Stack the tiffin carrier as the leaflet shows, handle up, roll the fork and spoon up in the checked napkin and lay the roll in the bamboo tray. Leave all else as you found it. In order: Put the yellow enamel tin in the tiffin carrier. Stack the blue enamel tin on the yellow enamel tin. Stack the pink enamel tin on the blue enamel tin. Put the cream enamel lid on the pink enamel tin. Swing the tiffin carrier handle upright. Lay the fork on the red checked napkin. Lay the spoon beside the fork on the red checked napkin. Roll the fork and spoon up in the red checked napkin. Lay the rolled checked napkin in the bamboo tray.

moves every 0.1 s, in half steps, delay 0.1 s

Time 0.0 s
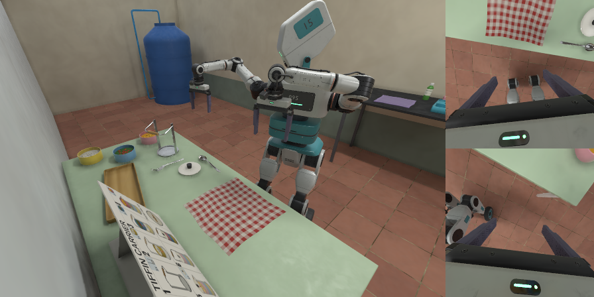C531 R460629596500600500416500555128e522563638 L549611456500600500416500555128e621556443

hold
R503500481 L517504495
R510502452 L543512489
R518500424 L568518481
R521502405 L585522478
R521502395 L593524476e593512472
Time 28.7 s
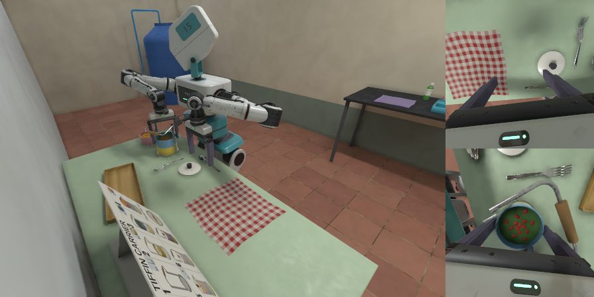C531 R411649527500600500410500456128e357568577 L471634451500600500433500574128e544583449

R500482500
R500454500
R500428500
R500412500
R496406503500500500500e512454520
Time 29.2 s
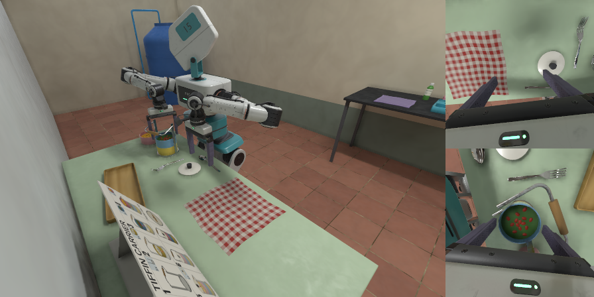C531 R411640527500600500410500457128e358564579 L471634451500600500433500574128e544583449

R493406505e512456524
R477426522e499474543
R449460549e480500572
R428486569500502500500e470520596
R421498576e471530608
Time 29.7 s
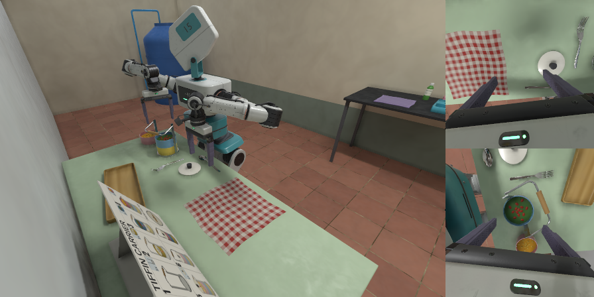C531 R405619533500600500410500457128e358557591 L471634451500600500433500574128e544583449

R421508576e480538609
R425520571502502500500e489544603
R432542564e494552594
R444566554502502502500e497554580
R455582544500502502500e503552566
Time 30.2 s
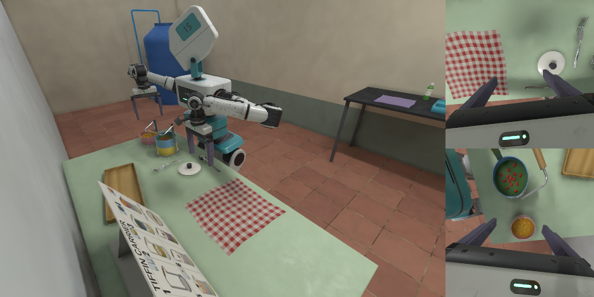C531 R385623553501600499409500458128e353568620 L471634451500600500433500574128e544583449

R460588539e508550560
R467580532
R476560524500502502500
R484536515
R493516505
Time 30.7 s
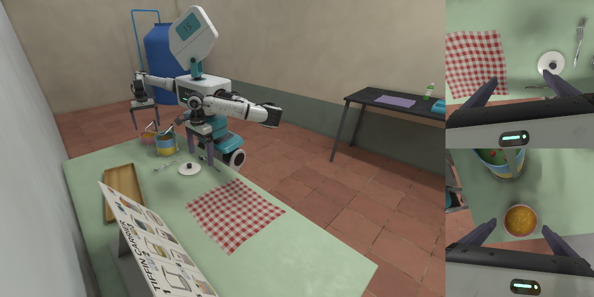C531 R375644563500600499409500459128e355581636 L471634451500600500433500574128e544583449

hold
hold
hold
R500522500
R500544502502500500500
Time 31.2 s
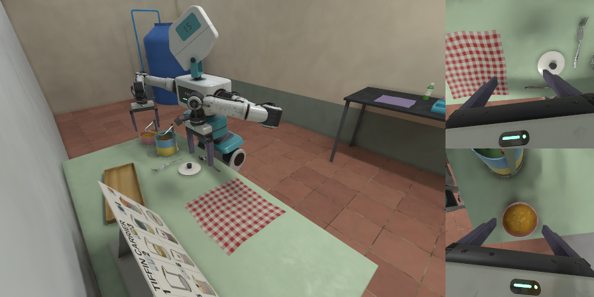C531 R374647563499600499409499460128e355582637 L471634451500600500433500574128e544583449

R500550502
R500546500
R500540500
R500534500
R500520500
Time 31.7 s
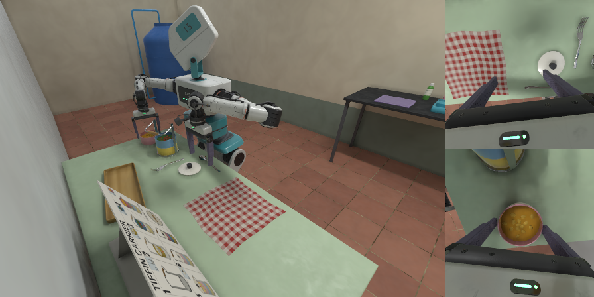C531 R374659564500600500409500460128e354586636 L471634451500600500433500574128e544583449

hold
hold
R500500500500500498477
hold
R500500500500500500500
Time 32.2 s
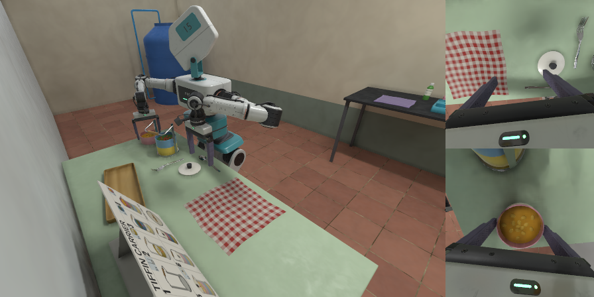C531 R374661564501600500409501460128e354587636 L471634451500600500433500574128e544583449

hold
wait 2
R500496500
R500472500
R500444498
R504424497e502470498
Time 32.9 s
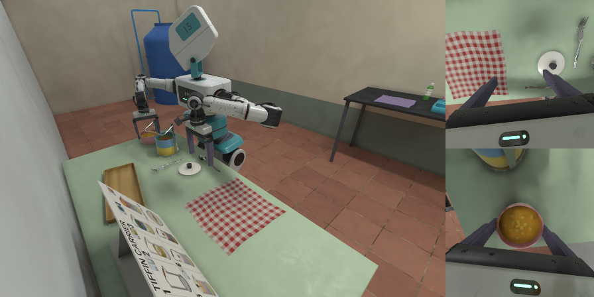C531 R374659564500600500409501460119e355586636 L471634451500600500433500574128e544583449

R505416495e501464492
R509408490e498464486
R512400488500498500500e498460474
R514394486e498456474
R517396483e499454468
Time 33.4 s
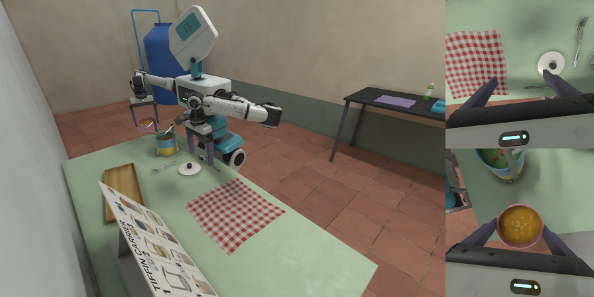C531 R376635562500600500409500459119e354577633 L471634451500600500433500574128e544583449

R528404473500498500500e498450452
R540414461e500444437
R554434446e503442422
R566458434500498500500e507444412
R573480429e513452407
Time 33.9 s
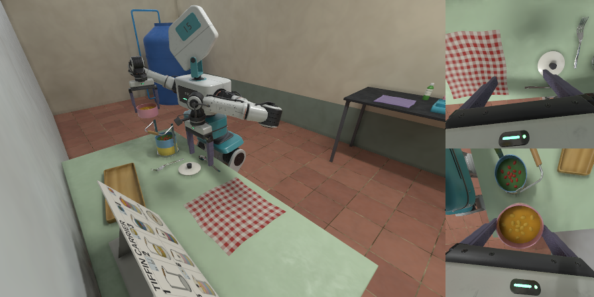C531 R385610553500600500409500458119e354562618 L471634451500600500433500574128e544583449

R577494426e519460406
R575500429e525466407
R572500431498498498500e530472412
R557500444
R540500461
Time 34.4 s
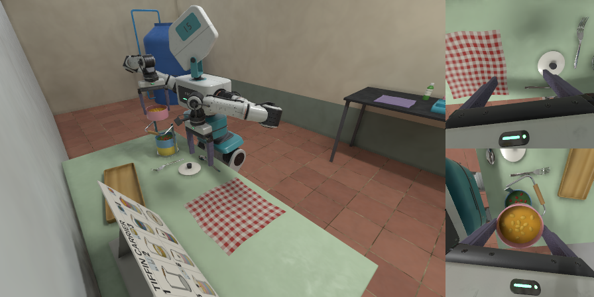C531 R406607533500600501410500457119e360551591 L471634451500600500433500574128e544583449

R521500478
R505500493500500500500
R500498500
hold
R500500500 L498502502500500500460
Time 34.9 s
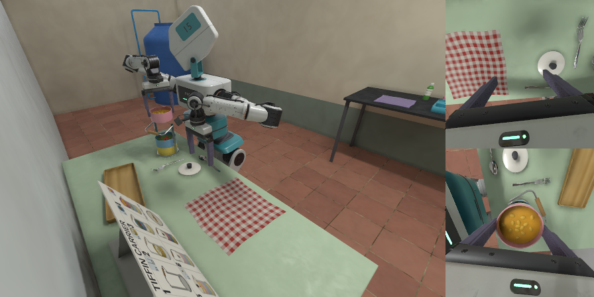C531 R411608527500600500410500456119e363549584 L471634451500600500433500574128e544583449

R498512500 L489510518500498500460
R498526500 L475520535500496500460
R498534500 L464528549500494500460
R500538500 L457534560500494500460
R500554500e491518495 L454538564500494502462
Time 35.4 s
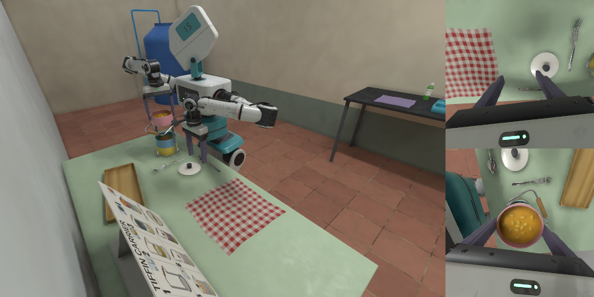C531 R411614527500600500410500456119e362552584 L465639460501600500430501572078e539582446

R500572500e489524494 L454538564500494502500
R500572500e488528492 L458536562502494500500
R500560500e490524491 L459532558502494502500
R502540500 L467524546500494502500
R502526500 L479518532
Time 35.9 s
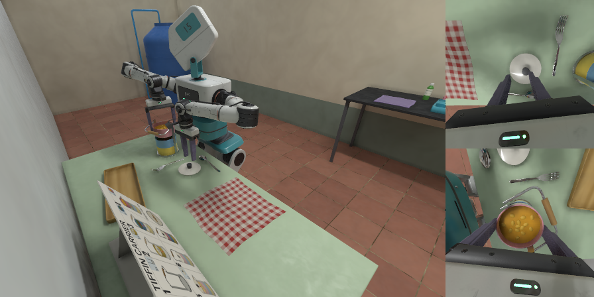C531 R411631527500600501410501456119e359558582 L453649476500600500426500568050e520579441

R500522500 L489510518
R500518500
R500510500
hold
hold
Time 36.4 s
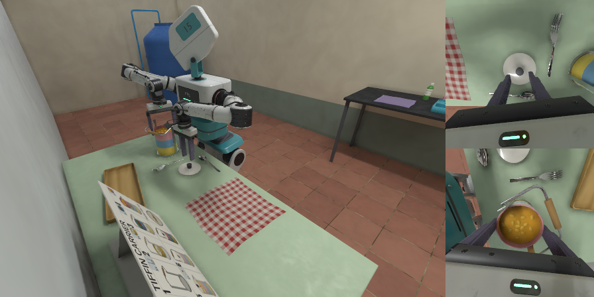C531 R411636527500600500410501456119e359561580 L451650480500600500426500567050e514579440

R500506500500500500510 L500520500e498500500
L500540500500498500500
L500546498
L500542498
L500536500
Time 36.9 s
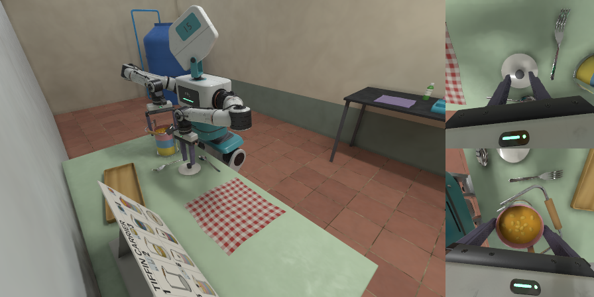C531 R411636527500600501410501456128e359561580 L451659480500600500425500566050e514581439

L500532500
L500520500
hold
hold
L500498500500500500460
L500500500500500500460
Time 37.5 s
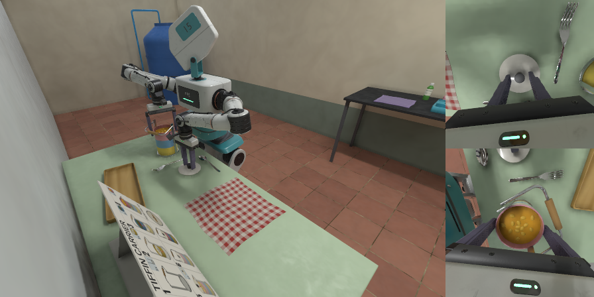C531 R411636527500600500410501456128e359561580 L451664480500600500425500566050e513584439

L500500500500500500460
L500500500500500500460
L500500500500500500473
hold
R500496500 L500496500
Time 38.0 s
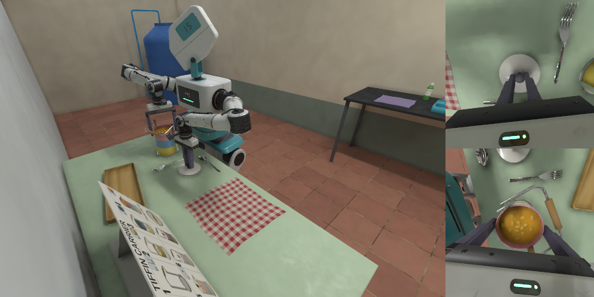C531 R411636527500600500410501456128e359561580 L451664480500600500425500566026e513584439

R500472500 L500474500
R500446500 L498450500
R496428503 L497434505
R488424510 L492426512
R460446527e491484554 L483418519e477454506
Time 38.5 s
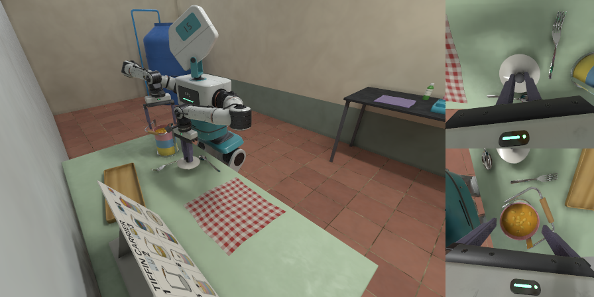C531 R411624528500600500410501456128e360557582 L450652480500600500425500566026e514580439

R433476546 L476412526e465446508
R421498560500500500500 L473408531e461448511
R424506566 L473410533e462450513
R428512567 L475410533500498500500e460450517
R428514567500500502500 L471412533e459448521
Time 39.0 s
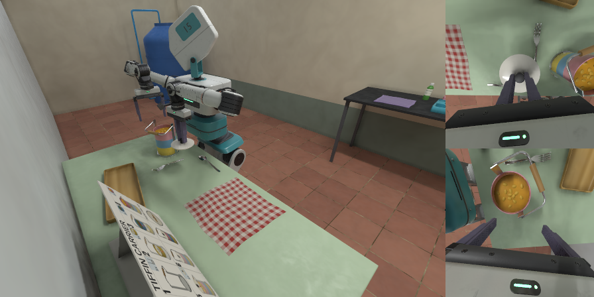C531 R392619542501600500410501456128e354560604 L444628488500600500425500566026e505567442

R426516565 L463422543e448448527
R423516564 L453438557e432452532
R423518562 L444462566500498500500e423458537
R423518562 L439482573e418466542
R427516561 L436494576e417474546
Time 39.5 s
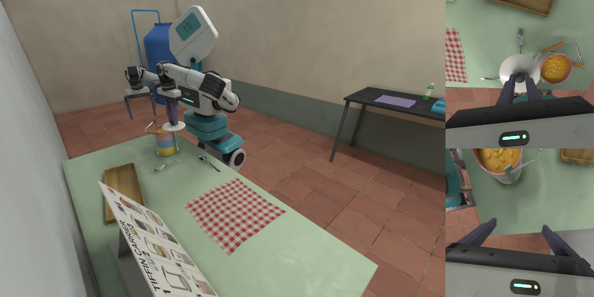C531 R371624560501600499410500456128e355571630 L431611503500600499424501565026e488553451

R435514560 L436500576e419480552
R450512551 L437502573e426486555
R466508538 L441500571502498502500e434490554
R481502519 L453500557e449492545
R495500505 L466500538
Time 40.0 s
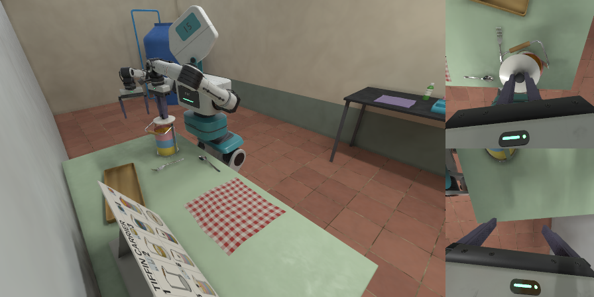C531 R357627574500600500410500456128e360580646 L415610524501600500423501564026e465547466

L483500519
hold
hold
hold
L500512498
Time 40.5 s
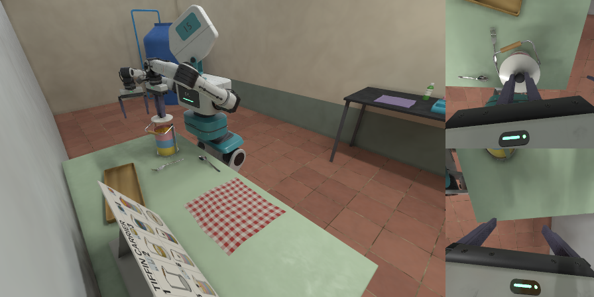C531 R357627574500600500410500456128e360580646 L411611527500600500423500564026e461547471

L500524500
L500532500
L500534500
L500536500
L500538500
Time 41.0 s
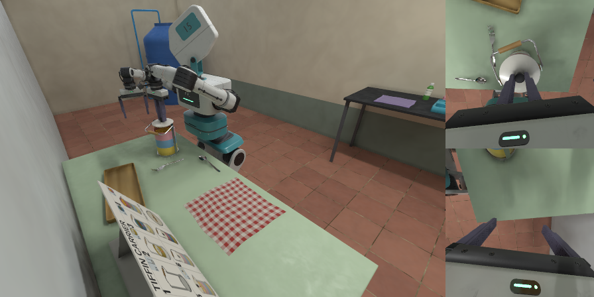C531 R357627574500600500410500456128e360580646 L411618527500600500423500564026e459549469

L502534500
L500524500
L500520500
L500518500
L500510500
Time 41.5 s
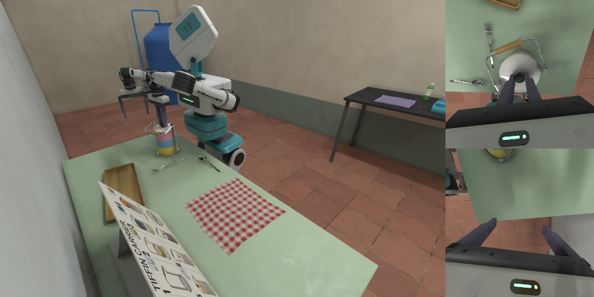C531 R357627574500600500410500456128e360580646 L411626527500600500423500564026e458553468

hold
hold
L500504500500500500518
hold
hold
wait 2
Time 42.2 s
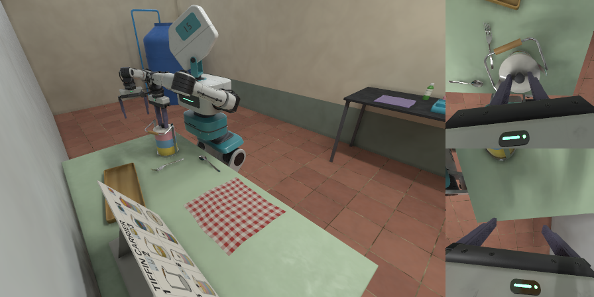C531 R357627574500600500410500456128e360580646 L411627527500600500423500564044e457554468

hold
L500486498500502500500
L500462498
L497444492495516497480e506476513
L495442485491540493500
L492452477488554492500
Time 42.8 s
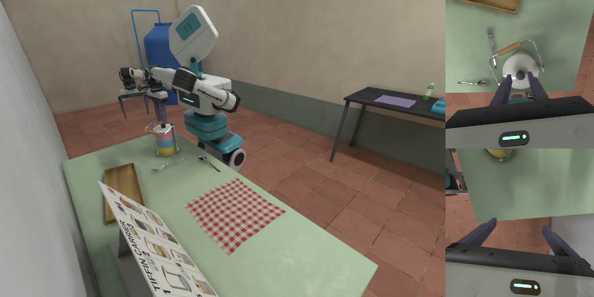C531 R357627574500600500410500456128e360580646 L411618526501600498430502572041e459551469

L487464472488560490500
L484478466487562492500
L482492463485562494500
L482506463483562497500e495504505
L483522468484562499500e496506501
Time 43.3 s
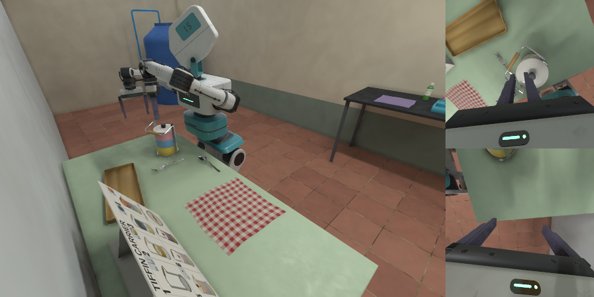C531 R357627574500600500410500456128e360580646 L407611517503599484481517597024e455551473

L484532474482562501500
L486536478482562503500
L487536484487558504500
L487532486488550504500
L490522491492534503500
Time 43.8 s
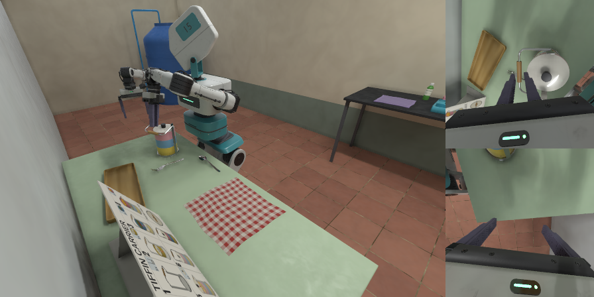C531 R357627574500600500410500456128e360580646 L403620511488595471536531588024e455555470

L497510496496514503500
hold
hold
hold
L497514496500498498500
L495530493
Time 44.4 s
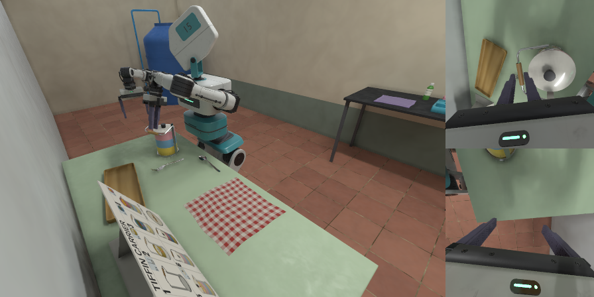C531 R357627574500600500410500456128e360580646 L402622510483594470544534583024e456556468

L494534491
L496528490
L497526492e501508494
L497524492500500500488e499506496
L497514494
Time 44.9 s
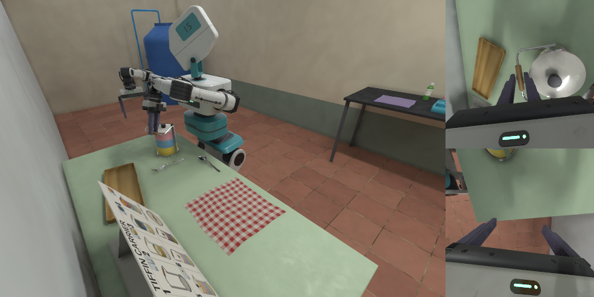C531 R357627574500600500410500456128e360580646 L401630508484594470544534583024e454560467

hold
hold
L500496500
L500478498
L500456498502500500497
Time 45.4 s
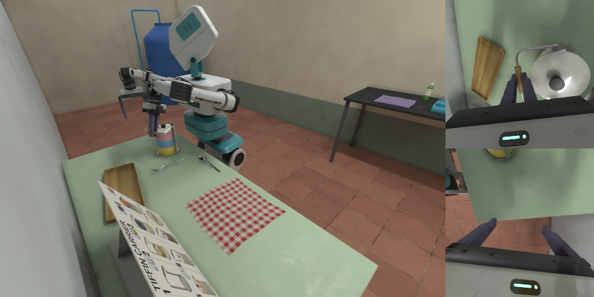C531 R357627574500600500410500456128e360580646 L401632507484594469544534583015e454561467

L500444502500500500506
L503444508500500500500
L506446513
L509448519
L512454520
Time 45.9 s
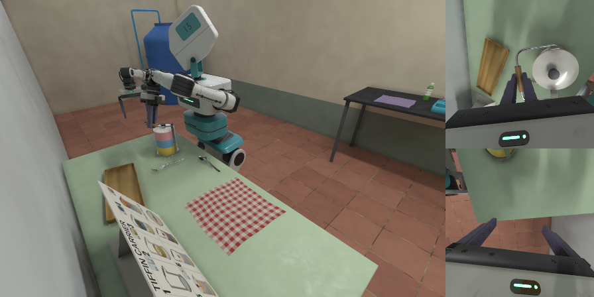C531 R357627574500600500410500456128e360580646 L401618508485594470544534583016e456555468

L510462521500500500510e505474517
L506478513500500500504
hold
hold
L500498502502500500500
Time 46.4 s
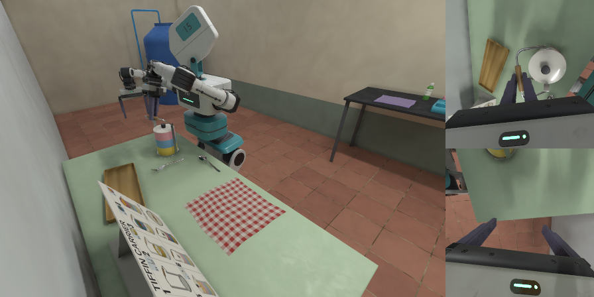C531 R357627574500600500410500456128e360580646 L403610512484594470544534583025e457550471

L509488517515500491500
L517478532528500485500e509500490
L521474541535500482500e513494492
L524476547535500482500e507502491
L521484539526500486500e499508494
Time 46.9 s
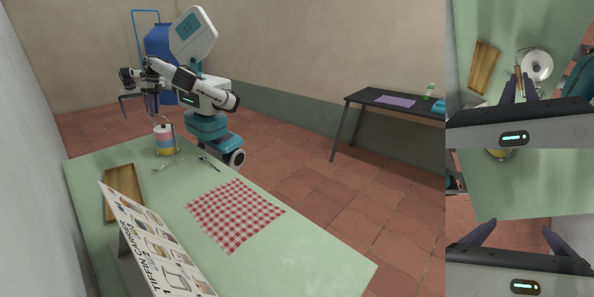C531 R357627574500600500410500456128e360580646 L406606518494599487546514588020e459550470

L515492528515500491500
L512494522
L511496518
L509498517
L507496515500500500514
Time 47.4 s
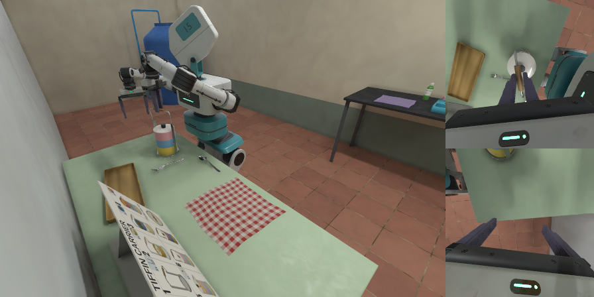C531 R357627574500600500410500456128e360580646 L411603526501600500546500589020e458550470

L504476510
L502454500500502500510
L507452483500512500500e518478501
L514462461500526500500e534478486
L521478434500544500500e551488465
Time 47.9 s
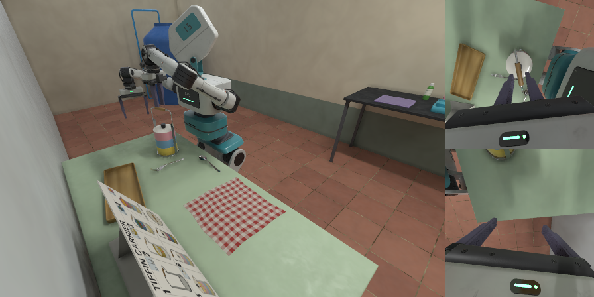C531 R357627574500600500410500456128e360580646 L412595526500600500550500587031e460547472

L526496413500556500500e559502452
L528512410500562500500e560510449
L526528423500566500500e546524450
L517554446498566498500e525544453
L510582466498566498500e508556460
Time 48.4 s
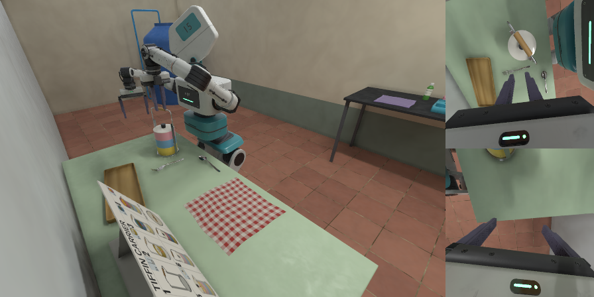C531 R357627574500600500410500456128e360580646 L419595505500600501587500550030e475548459

L507596479500566500500
L505598483500564500500
L505598483498564500500
L503598483500564500500e508560474
L503598483500564500500
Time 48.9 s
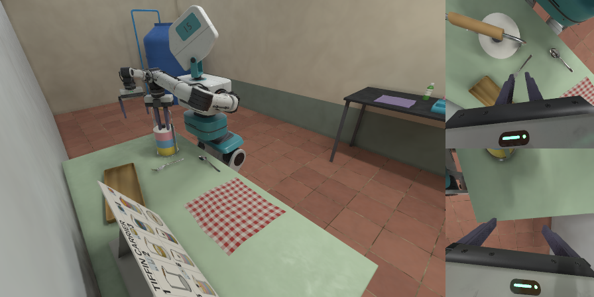C531 R357627574500600500410500456128e360580646 L421621498500600499599499489030e476566449

L505598483500562500500
L506596485500562500500
L506590485500558502500
L504572487500546502500
L503550491500534500500
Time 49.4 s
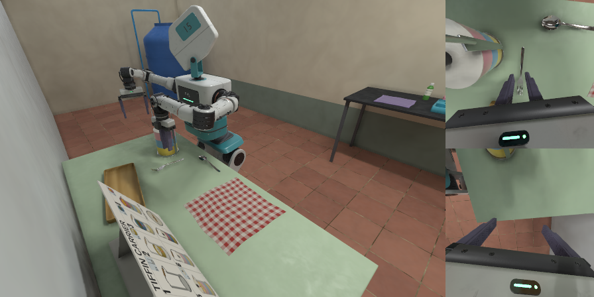C531 R357627574500600500410500456128e360580646 L422648494500600500576500435030e478583444

L501526496498518500500e500508500
Le502494500
hold
hold
hold
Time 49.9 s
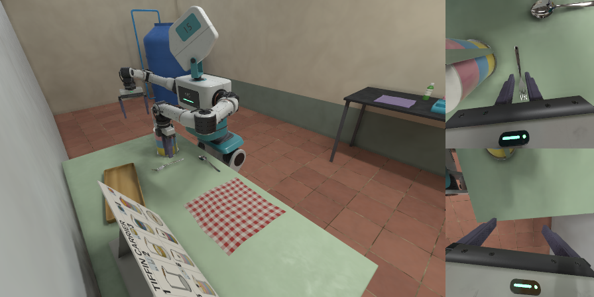C531 R357627574500600500410500456128e360581646 L423655493500600499565499424030e479586444

hold
L500522500502502500500
L500544500
L500550500
L500546500
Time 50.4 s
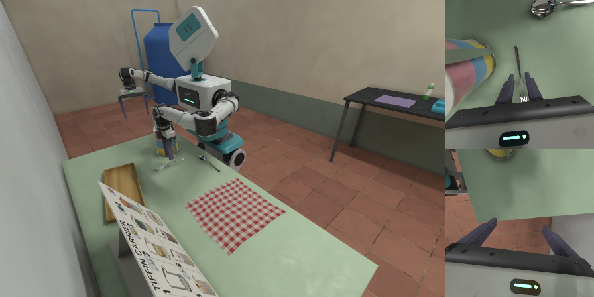C531 R357627574500600500410500456128e360580646 L423659492500600500564500424030e479589443

L500540500
L500534500
L500520500
hold
L500502500500500500470
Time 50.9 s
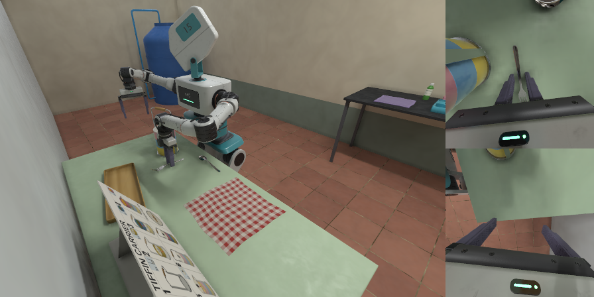C531 R357627574500600500410500456128e360580646 L423669492500600500564500424030e479594444

hold
hold
hold
hold
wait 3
L500474500
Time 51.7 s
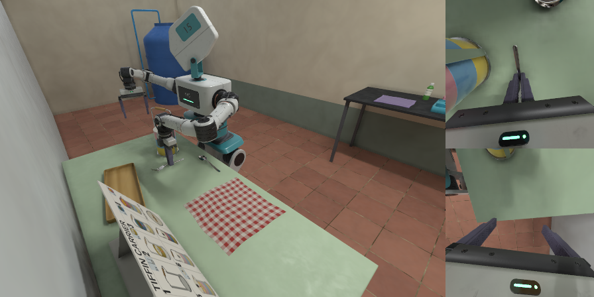C531 R357627574500600500410500456128e360580646 L423669492500600500564500424007e479594444

L501448496500492500500
L506438485500470500500
L511444472500448500500e527470491
L512460465500434500500e533472490
L512474463500430500500
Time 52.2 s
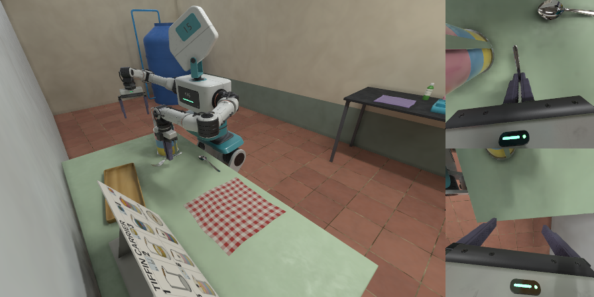C531 R357627574500600500410500456128e360580646 L424657489500600500580500439007e483588442

L514478463500430500500
L514478463500430500500
L514480463500428500500
L512480463500428500500
L514480463500430498500e532486495
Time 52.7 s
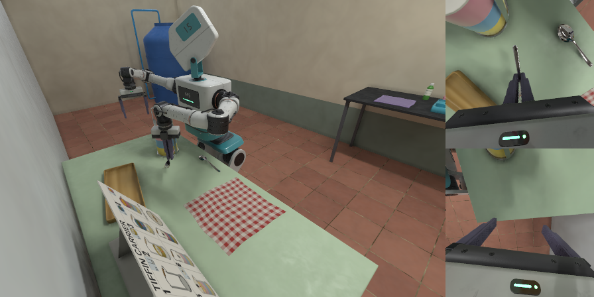C531 R357627574500600500410500456128e360580646 L428651479499600500600501504007e493585440

L514480463500432498500e526484498
L511484468500438500500e526490498
L510486474500448500500e522494498
L506490485500470500500
hold
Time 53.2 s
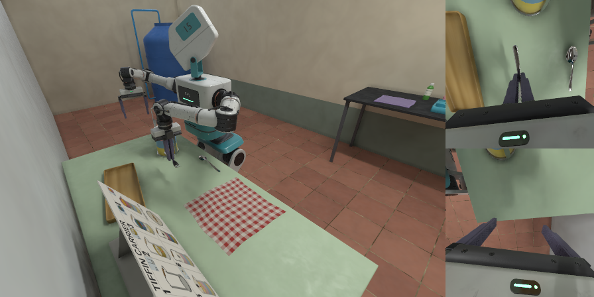C531 R357627574500600500410500456128e360580646 L431646470499600500580500560007e500582439

hold
hold
hold
B498500501
B492500506
B484500513
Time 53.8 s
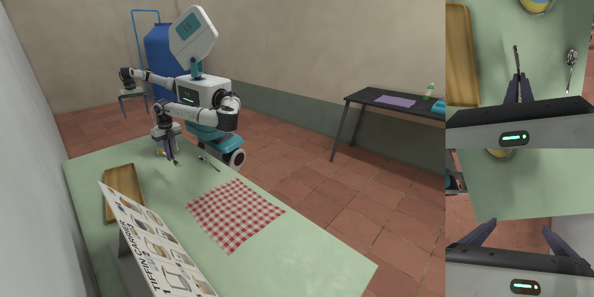C531 R357627574500600500410500456128e361580646 L431645469499600500577500564007e501582439

B476500521
B469499527
L502500500 B462499533
R500500500 B455498539
L502500502500498500500 B448498544
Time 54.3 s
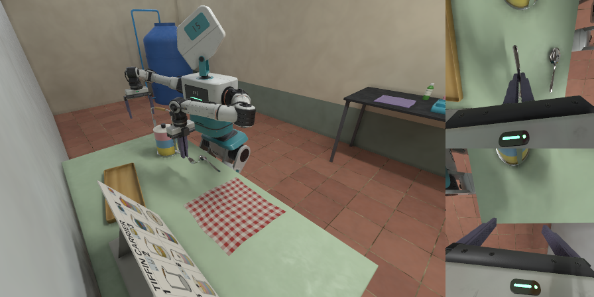C531 R367627574500600500414500449128e365580646 L451645476500600500572500570007e522582452

R502500500 L502498502 B443498548
B440497551
B437496555
L500500500 B434496557
B431497559
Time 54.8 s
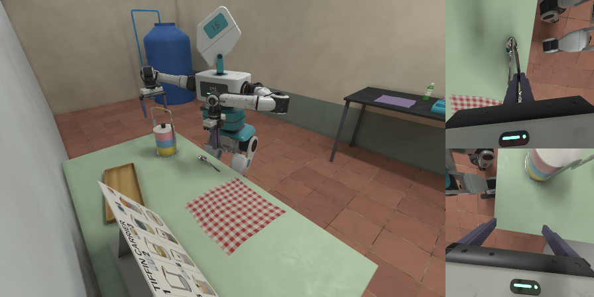C531 R391627576500600500426500433128e374580647 L491645496499600500556500583007e566582487

R500498500 B431497559
B431496559
B433496558
B435496556
L500500500500500498500 B438497554
